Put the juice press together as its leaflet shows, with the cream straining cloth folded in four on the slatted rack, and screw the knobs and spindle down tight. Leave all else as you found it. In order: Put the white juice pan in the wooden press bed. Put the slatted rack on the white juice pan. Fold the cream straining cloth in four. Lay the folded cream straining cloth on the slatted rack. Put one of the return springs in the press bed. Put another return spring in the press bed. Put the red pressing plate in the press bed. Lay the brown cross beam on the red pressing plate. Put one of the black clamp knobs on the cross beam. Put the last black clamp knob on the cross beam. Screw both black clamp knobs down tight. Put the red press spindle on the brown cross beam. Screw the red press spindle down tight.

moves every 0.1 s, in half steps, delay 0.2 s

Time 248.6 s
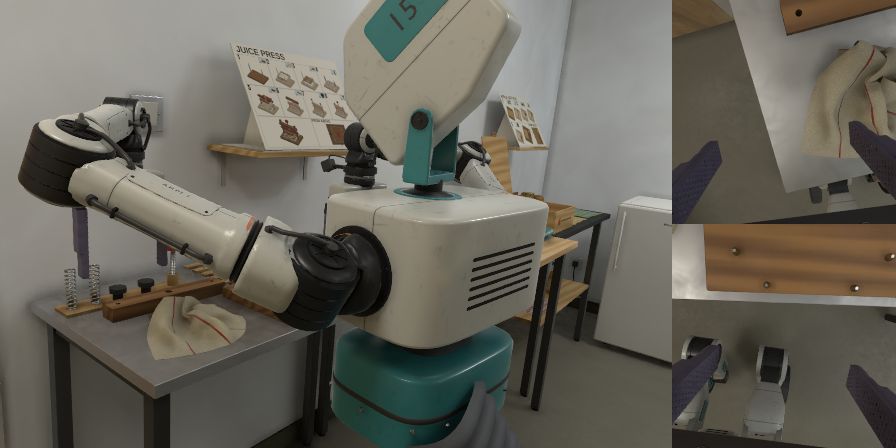C512 R516579514500600500572500570128e580523551 L412575470500600500572500569128e426519397

hold
R500496500 L500496500
R500486500e500486500 L500486500e500486500
R500474500e500472500 L500474500e500472500
R500462500e500462500 L500462500e500462500
R500454500e500458500 L500454500e500458502
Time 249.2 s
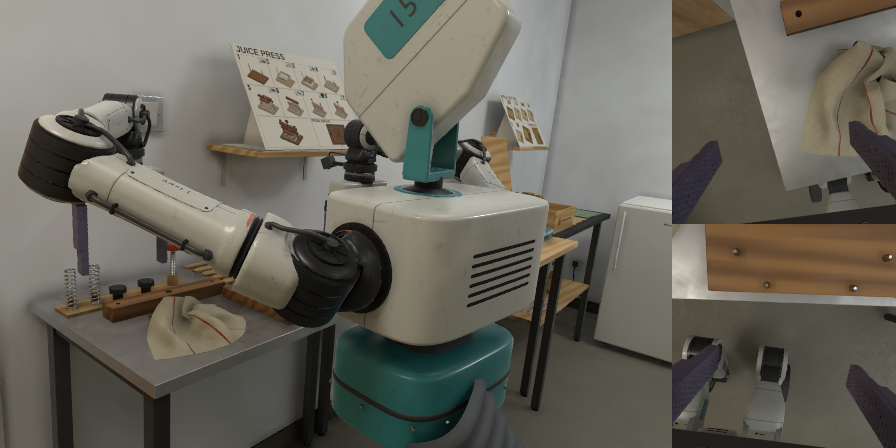C512 R516576514500600500572500570128e580521551 L412572470500600500572500570128e426518397

R500448500e500454498 L500448500e502454502
R500454500e500458498 L500454500e502458502
R500464500e500464500 L500462500e500464500
R500464500e500464500 L500464500e500464500
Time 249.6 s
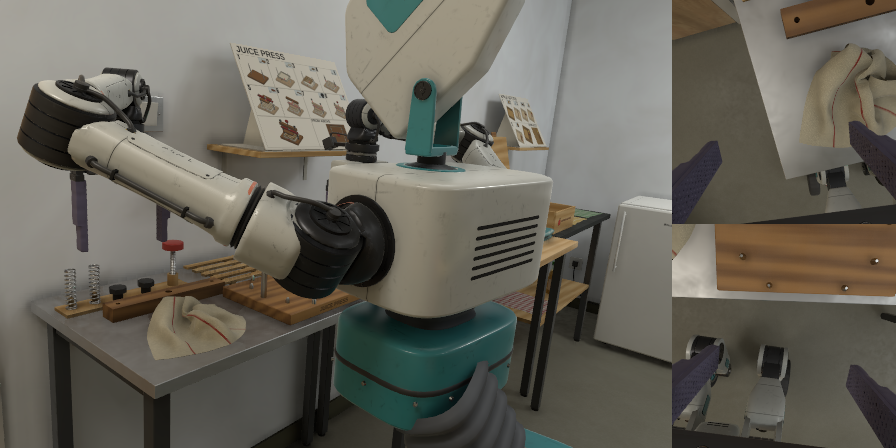C512 R516566514500600500572500570128e580512551 L412562470500600500572500570128e426508397

R500464500e500464500 L500466500e500464500
R500466500e500464500 L500466500e500464500
R500466500e500464500 L500464500e500464500
R500466500e500466502 L500466500e498464500
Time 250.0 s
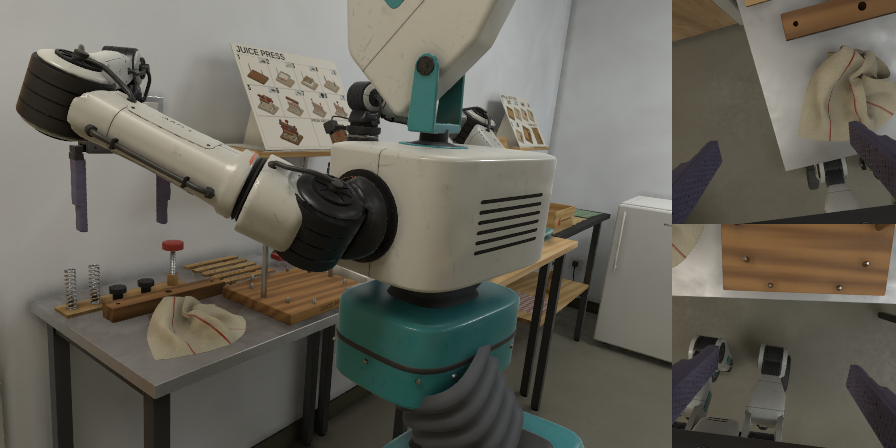C512 R516557514500600500572500570128e580504551 L412554470500600500572500570128e426500397

R500460500e500462502 L500460500e500460500
R500460500e500458500 L500460500e500460500
R500460500e500458500 L500460500e500460500
R500462500e500460500 L500462500e500460500
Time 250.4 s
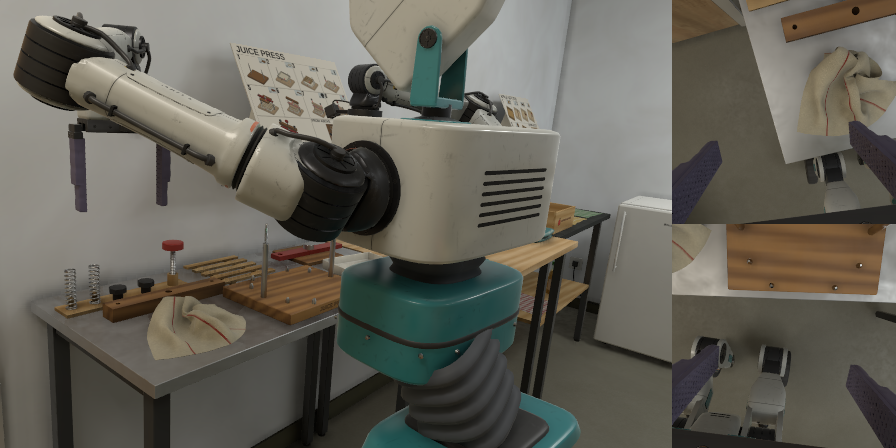C512 R516549514500600500572500570128e580495551 L412545470500600500572500570128e426492397

R500468500e500464502 L500470500e498464498
R500482500e500474502 L500482500e498474498
R500494500 L500494500
hold
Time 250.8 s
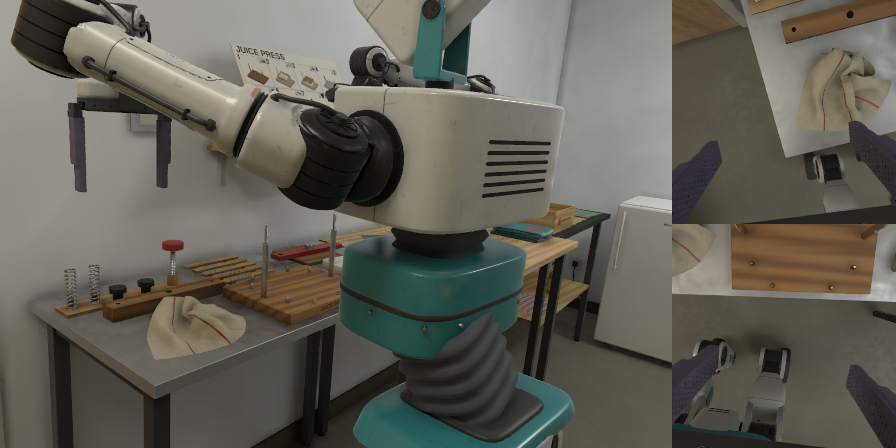C512 R516541514500600500572500570128e580485551 L412537470500600500572500569128e426482397

hold
hold
hold
L506496503
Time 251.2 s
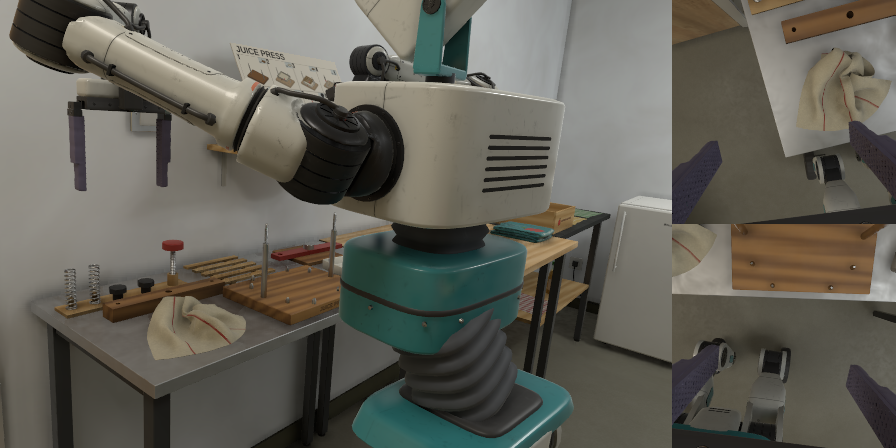C512 R516541514500600500572500570128e580485551 L412537470500600500572500569128e426482397

L534486513500508500500
L587468529500520498500
L631456531500530500500
L629458519500530502500e512480528
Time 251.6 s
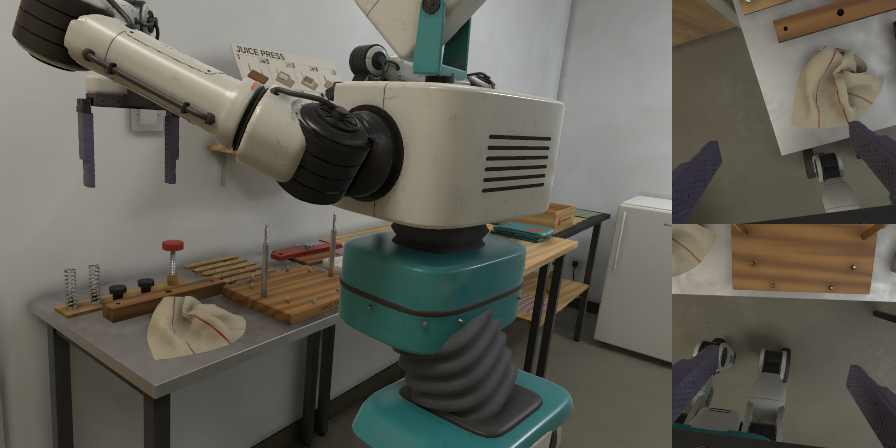C512 R516541514500600500572500570128e580485551 L422534473501600500577499564128e427479399

L580474506500518500500
L530492500
L504500501498502498500
L500500500
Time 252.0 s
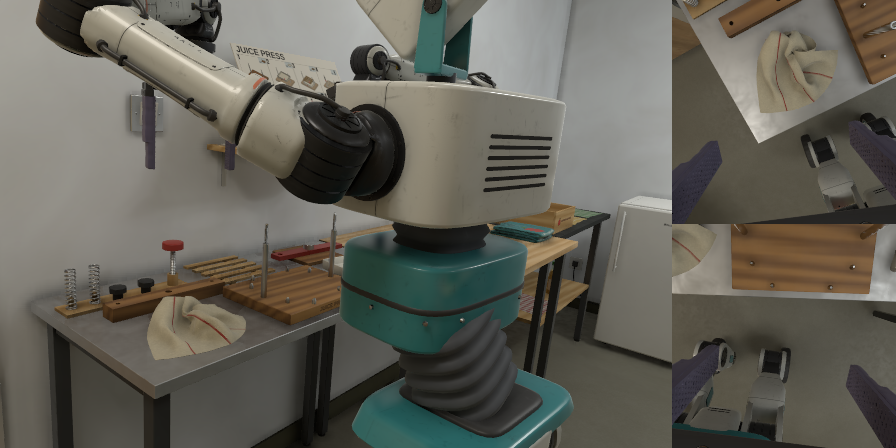C512 R516541514500600500572500570128e580485551 L440528476499600500585501552128e429476403

hold
hold
B500500496
B500500489
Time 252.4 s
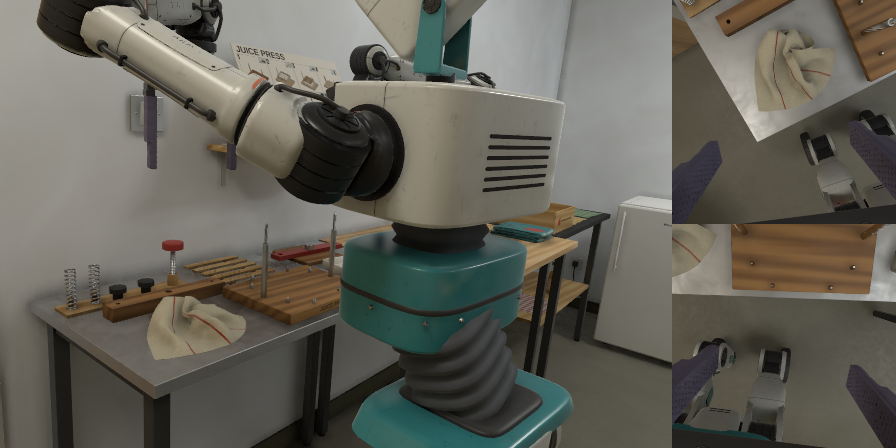C512 R516541514500600500572500570128e580485551 L440528476500600500586500552128e429476404

B500500482
B500500476
L500500502 B500500470
B500500464
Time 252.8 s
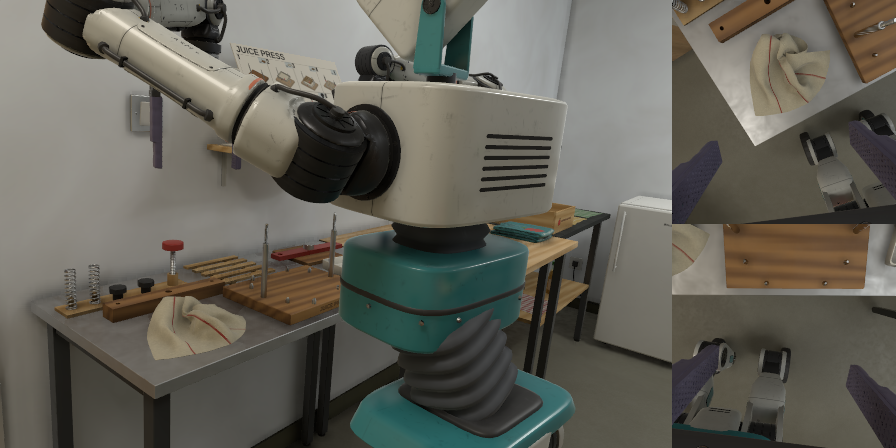C512 R520541515500600500575500567128e584485550 L442528481500600500588500548128e428476408

B500500458
R502500500 B500500452
B500500447
L502500500 B500500443
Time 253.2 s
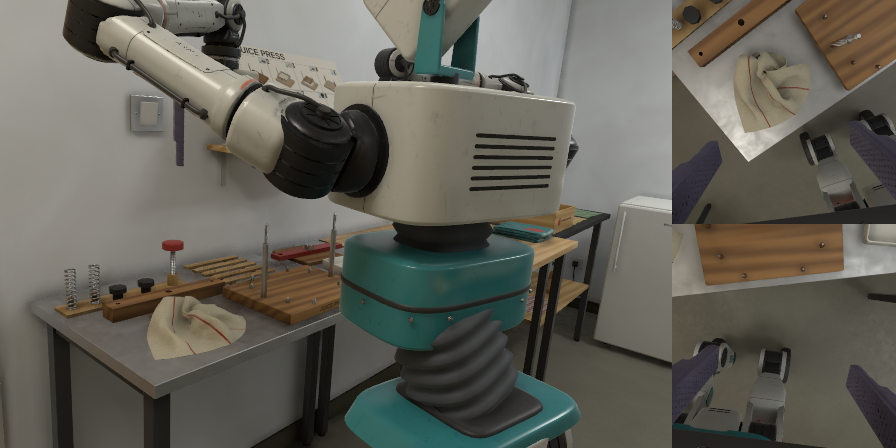C512 R532541518500600500583500556128e602485544 L451528495500600499593500536128e427476426

B500500438
B500500433
B500500430
B500500427
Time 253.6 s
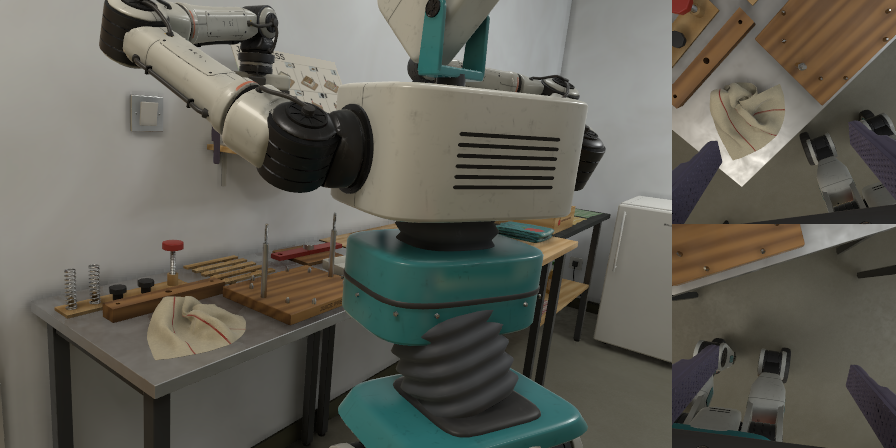C512 R548541520500600500591500541128e618485535 L464528511500600499598500520128e428476443

B500500424
B500500422
B500500420
B500500419
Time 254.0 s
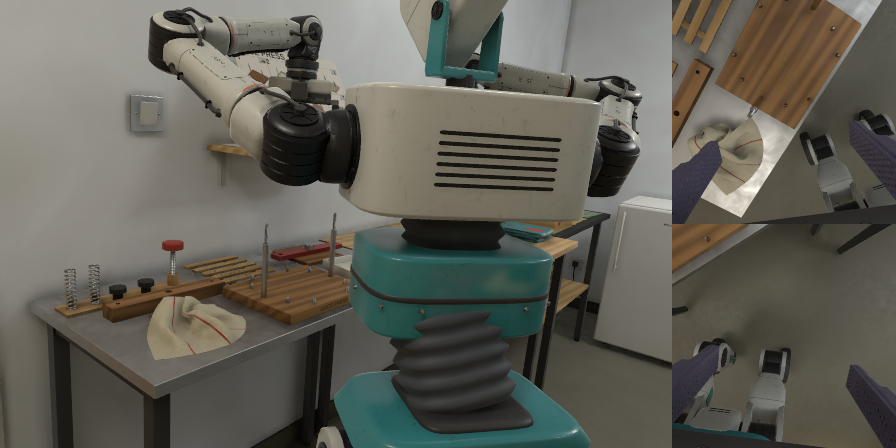C512 R569541518500600500598500519128e641485517 L485528528500600499600500497128e435476471

B500500418
L502500500 B500500418
B500500418
L500500500 B500500419
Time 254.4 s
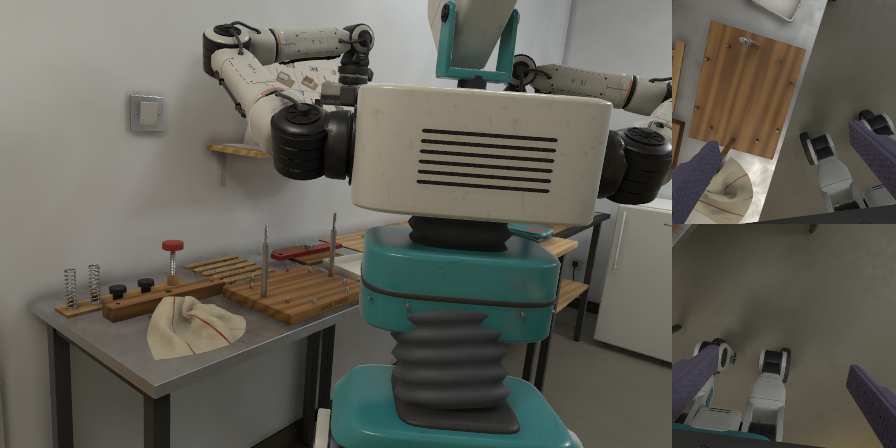C512 R594541509500600500600500490128e664485484 L517528542499600500595500468128e454476505

B500500420
B500500422
B500500425
B500500428
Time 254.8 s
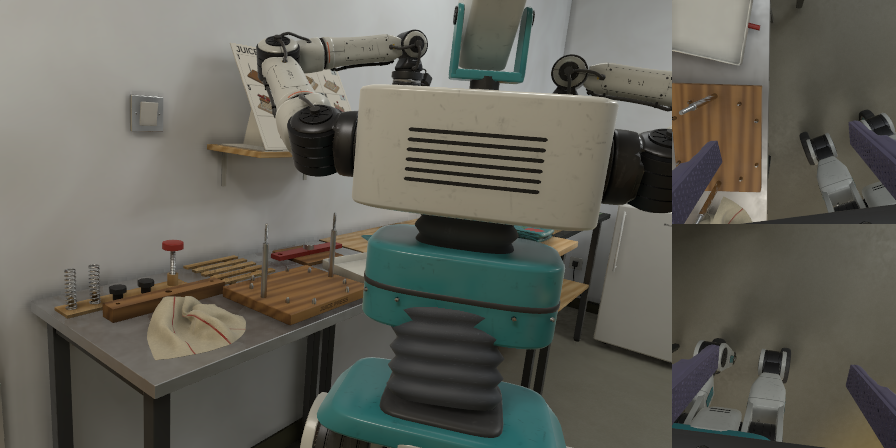C512 R611541497500600500595500469128e673485461 L543528547499600500586500448128e471476521

B500500432
B500500435
B500500439
B500500444
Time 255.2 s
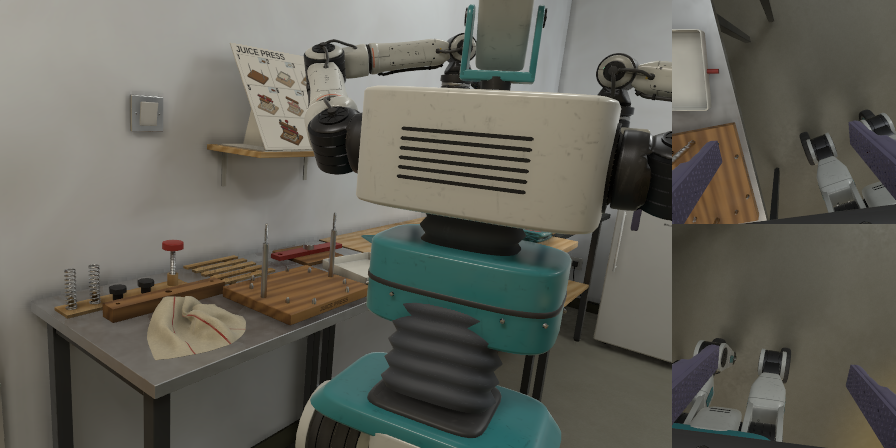C512 R625541482500600500586500449128e678485433 L569528545499600500572500431128e494476537

B500500450
B500500455
L498500502 B500500460
B500500466
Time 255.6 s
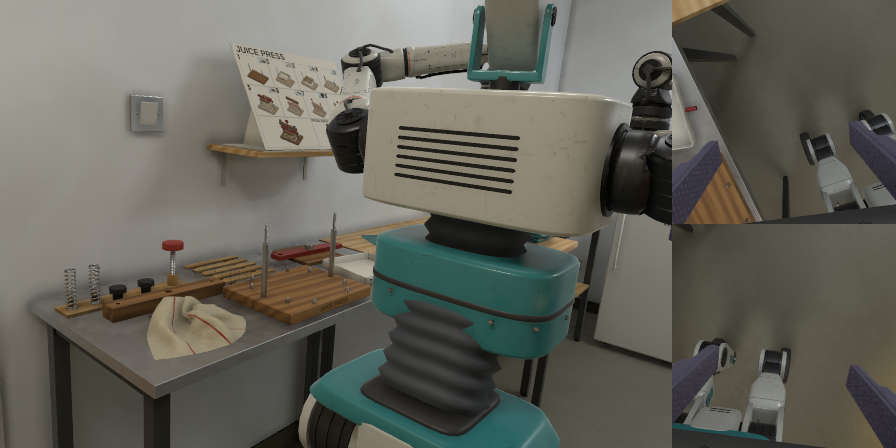C512 R633541469500600500576500435128e677485410 L589528540499600500559500420128e514476545

B500500472
B500500478
R500500502 B500500485
L498500502 B500500492
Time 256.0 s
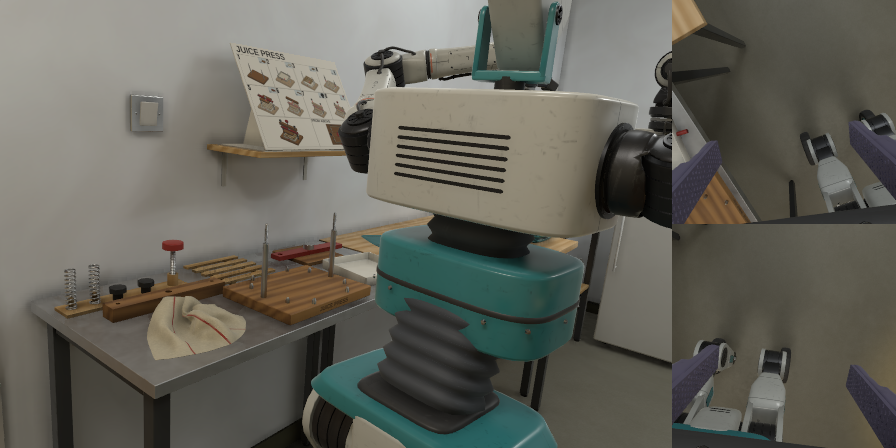C512 R637541460500600500569500428128e674485396 L600528536499600500551500414128e527476548

hold
B501500504
B502500510
L500500500 B504500516
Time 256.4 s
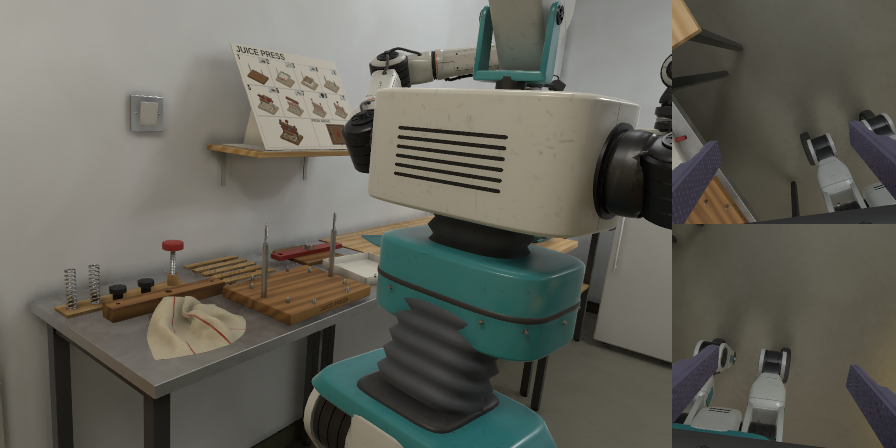C512 R637541459500600500568500426128e673485394 L602528535500600500550500413128e530476549

B505500521
R500500502 B507500527
B508500532
B509500537
